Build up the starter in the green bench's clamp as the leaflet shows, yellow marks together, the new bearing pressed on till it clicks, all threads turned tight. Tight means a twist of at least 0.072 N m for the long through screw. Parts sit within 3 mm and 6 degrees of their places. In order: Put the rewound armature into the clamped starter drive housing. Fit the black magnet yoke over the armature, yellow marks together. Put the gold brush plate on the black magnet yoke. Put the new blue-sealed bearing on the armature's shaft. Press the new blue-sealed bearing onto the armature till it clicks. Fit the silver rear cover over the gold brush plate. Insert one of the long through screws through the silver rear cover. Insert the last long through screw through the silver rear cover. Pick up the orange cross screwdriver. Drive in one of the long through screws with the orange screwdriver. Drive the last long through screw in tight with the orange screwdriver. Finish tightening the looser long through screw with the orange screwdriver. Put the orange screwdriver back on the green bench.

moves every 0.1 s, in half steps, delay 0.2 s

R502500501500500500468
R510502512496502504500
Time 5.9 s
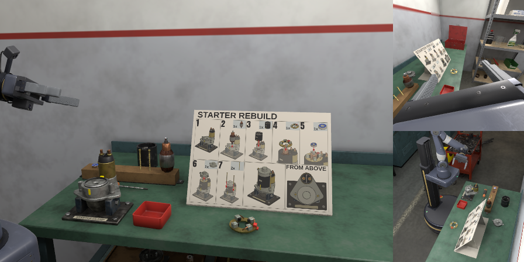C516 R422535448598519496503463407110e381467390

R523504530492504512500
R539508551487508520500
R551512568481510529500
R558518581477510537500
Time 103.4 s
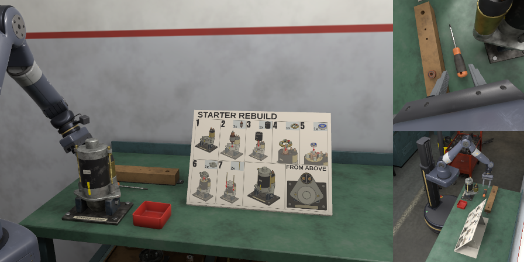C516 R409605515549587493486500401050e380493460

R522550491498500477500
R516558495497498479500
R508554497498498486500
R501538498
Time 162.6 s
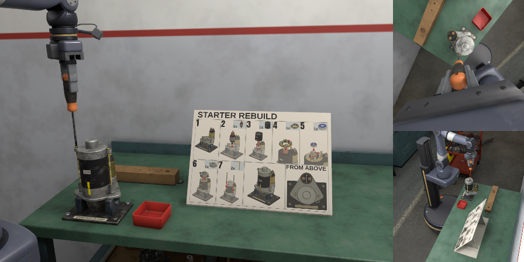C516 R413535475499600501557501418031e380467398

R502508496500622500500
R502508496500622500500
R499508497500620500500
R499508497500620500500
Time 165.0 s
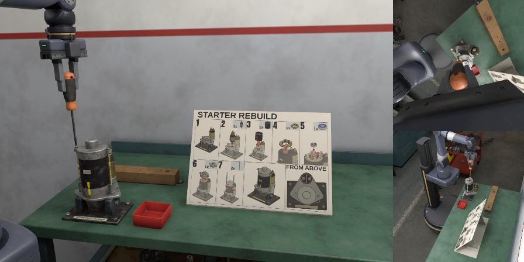C516 R412534475500600500542500591031e379467397

R503500495500382500500
R504500496500382500500
R504500497500384500500
R504500497500382500500
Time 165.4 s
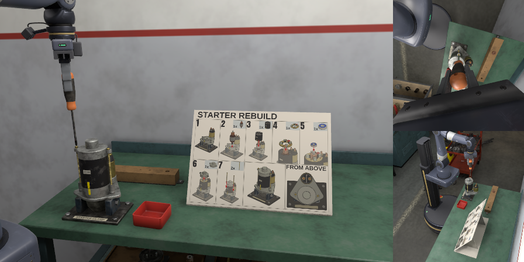C516 R412534474500600500446500584031e379467397

R504498497500380500500
R504498500500382500500
R504500500500382500500
R504500500500382500500
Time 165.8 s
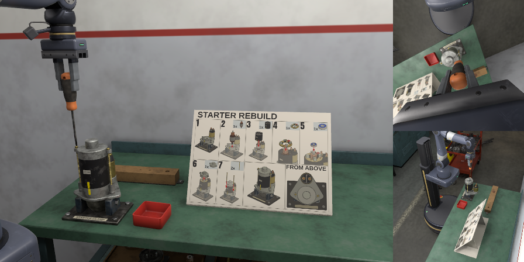C516 R412534474500600500402500522031e379467396

R504500502502380501500
R503498504503382499500
R503498504501380498500
R501498503501382498500
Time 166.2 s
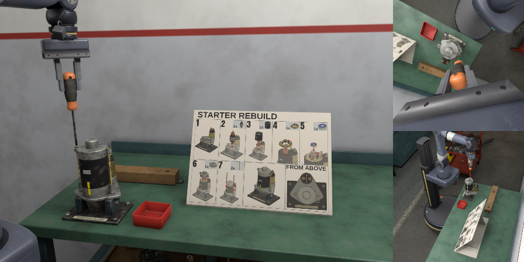C516 R413534474499600500421500438031e379467397

R501500503500382500500
R499500502500382500500
R499500502500380500500
R499500502500382500500
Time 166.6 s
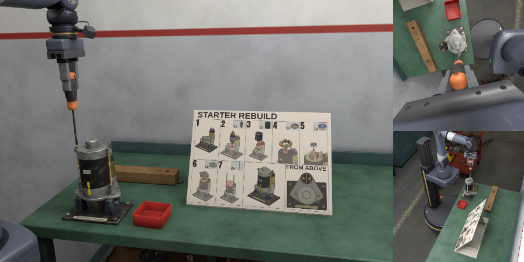C516 R413534475500600501510501400031e380467398

R497502501500392500500
R498508499502432501500
R501512498502476501500
R500510500
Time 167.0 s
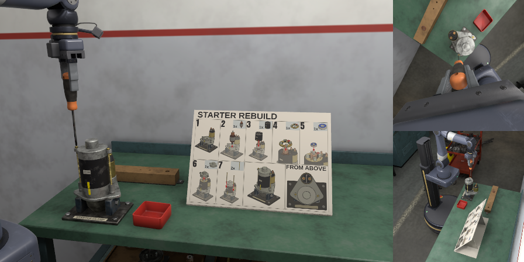C516 R413534476499600500580501440031e380467398

hold
hold
R502510501500550500500
R503510499500600500500
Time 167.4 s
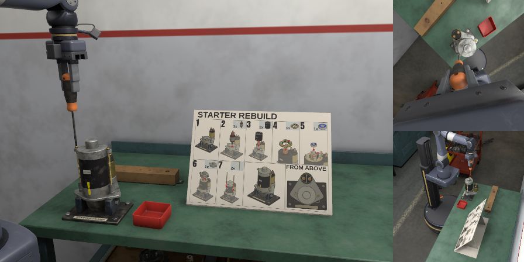C516 R413534476500600501583501444031e380467398

R504506497500620500500
R504506497502622501500
R502508496502620501500
R502508496500620500500
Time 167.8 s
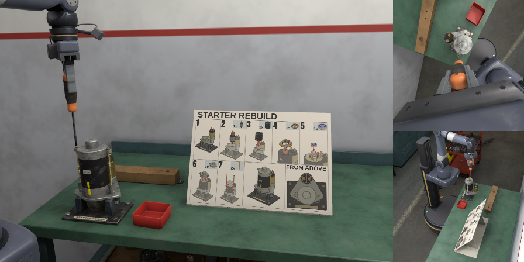C516 R413535475500600500527500404031e380467398

R501508498500622500500
R501506498500620500500
R499506497500618500500
R499508497500620500500
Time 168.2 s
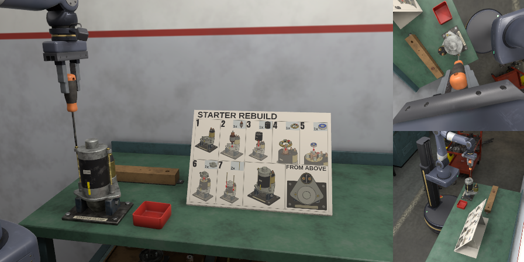C516 R413535475499600500451500413031e379467397

R498506499500622500500
R498506499500620500500
R498506499500622500500
R498508499500622500500
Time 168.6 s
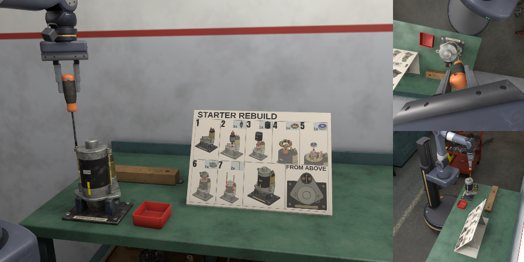C516 R412535474499600500400499493031e379467397

R499506502500620500500
R499506502500618500500
R499506502500622500500
R501506503500620500500
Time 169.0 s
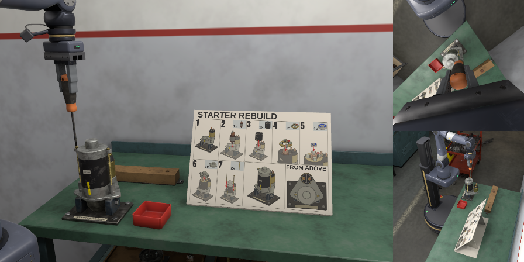C516 R412535474499600501432499573031e379467396

R501506503499620502500
R501506503497620501500
R501506503498622499500
R501506503500612500500
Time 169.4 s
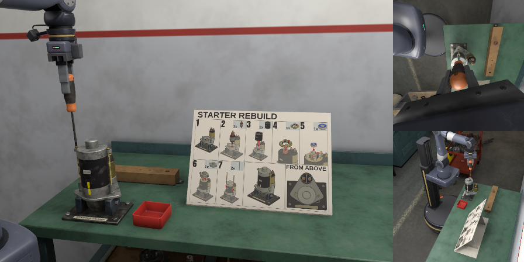C516 R412535475499600501503499600031e379467397

R502500501500570500500
R502494501499518502500
R501490498500456500500
R500492496500408500500
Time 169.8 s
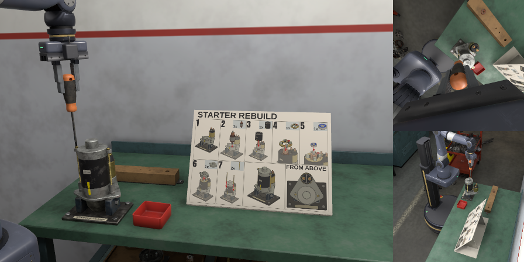C516 R412535475500600501570500571031e379467398

R498496495500386500500
R500498496500384500500
R502500496500382500500
R503500495500382500500
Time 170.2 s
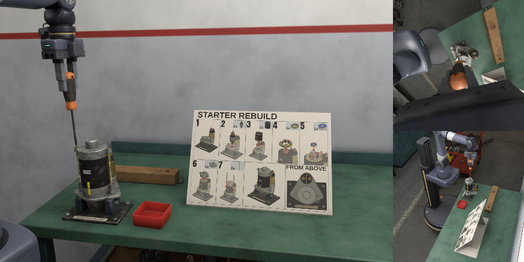C516 R411534475499600500521500598031e379467397

R504500496500382500500
R504498497500384500500
R503498499500384500500
R505500498500382500500
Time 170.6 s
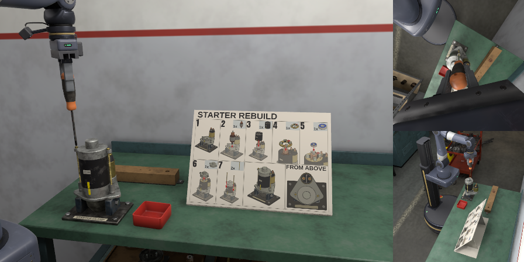C516 R412534474499600500429499570031e379467397

R505500498501382498500
R504500500503384499500
R504498502500382500500
R504498502500384500500
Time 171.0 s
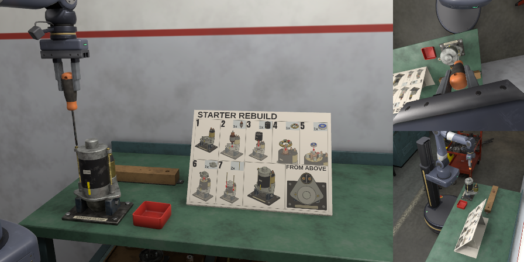C516 R413534474500600501401500488031e379467396

R501500503500382500500
R502500501500382500500
R501500503501384498500
R501498503503382499500
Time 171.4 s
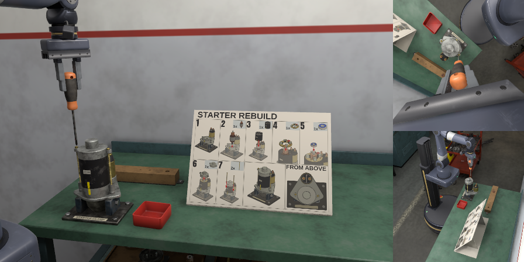C516 R413534475499600500447500416031e379467398

R499498502500380500500
R501500503500382500500
R499502502500382500500
R497502501500390500500
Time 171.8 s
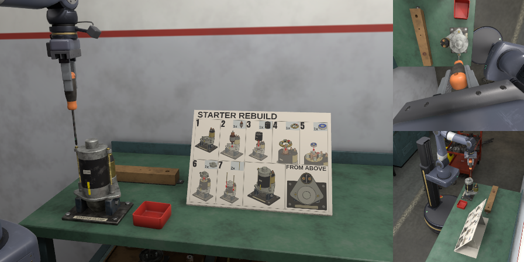C516 R413534475500600500532501405031e380467398

R498508499500432500500
R500512500502476501500
R500508500502496501500
hold
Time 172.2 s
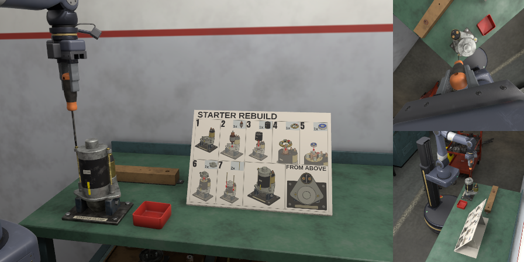C516 R413535476500600500582500443031e380467398

hold
R502506501501550503500
R503508499501600503500
R504508497500620500500
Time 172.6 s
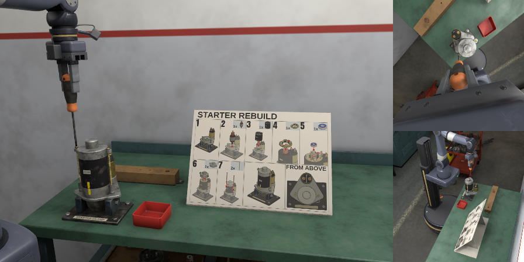C516 R413535476500600500580500440031e380467398

R502508496500620500500
R502508496500620500500
R501508498500622500500
R501508498500622500500
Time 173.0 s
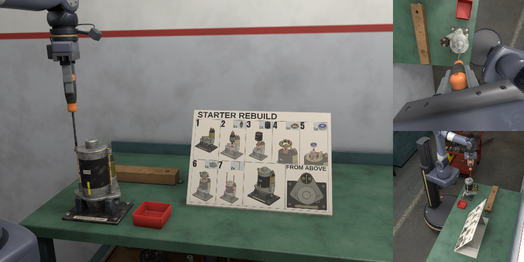C516 R413535475499600500496500400031e380467398

R501508498500622500500
R499508497500622500500
R499508497500622500500
R499508497500620500500
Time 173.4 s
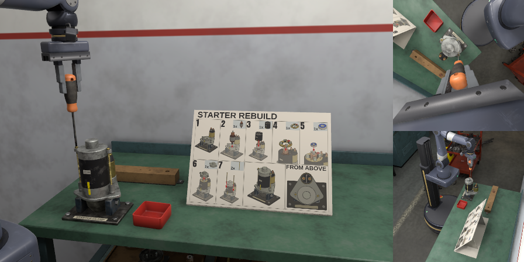C516 R413535474499600500419500441031e379467397

R498508499500620500500
R498508499500620500500
R497508501500622500500
R499508502500620500500
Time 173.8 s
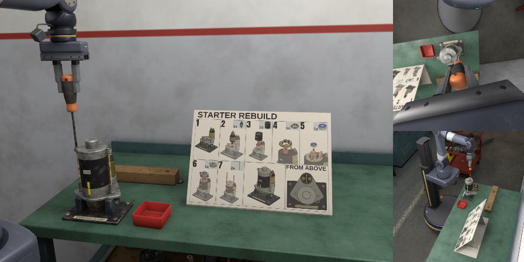C516 R412535474499600501401499516031e379467397

R499508502500618500500
R499508502500620500500
R501508503497620501500
R501508503497620501500
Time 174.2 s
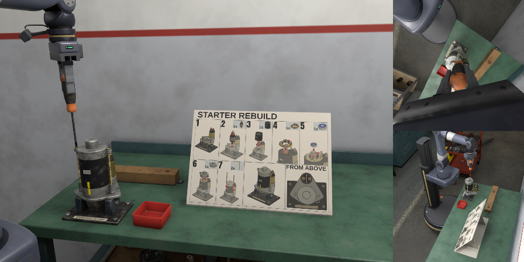C516 R411535474500600501460499592031e379467396

R501508503500618500500
R501508503500622500500
R501506503499612502500
R501500503499572502500
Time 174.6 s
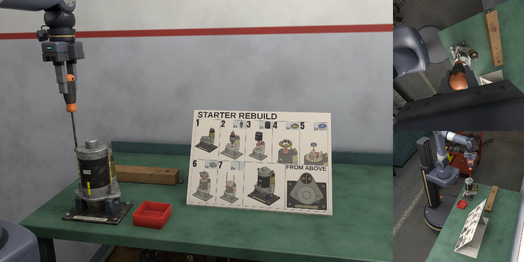C516 R412535475500600501546499589031e379467397

R500494500500518500500
R499492497500458500500
R500492496500408500500
R500496496500388500500
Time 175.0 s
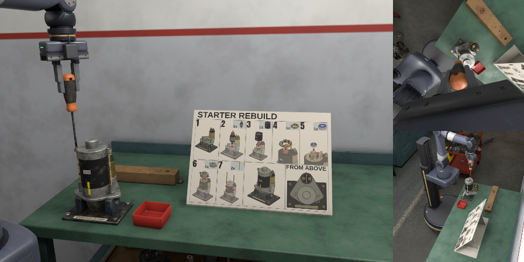C516 R411534475500600500559500581031e379467397

R502498496500380500500
R502498496500382500500
R502498496500382500500
R503500495500382500500
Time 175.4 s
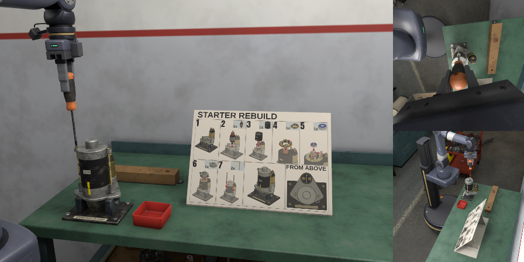C516 R412534475500600500477500597031e379467397

R504500496500382500500
R505500498500382500500
R504500500500384500500
R504500500500384500500
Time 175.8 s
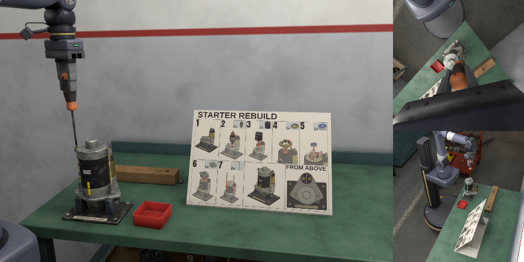C516 R412534474499600500409499542031e379467397

R504498500501384498500
R504498500503382499500
R502500501500380500500
R502500501500382500500
